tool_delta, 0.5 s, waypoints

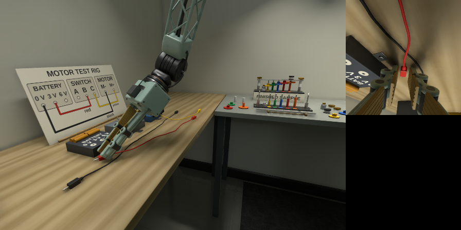R -202 255 493, -58 70 -42, 58 -1 -81, 22. Camera 283, -1 29 96, 100 2 0

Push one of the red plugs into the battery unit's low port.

R500500499500500500478
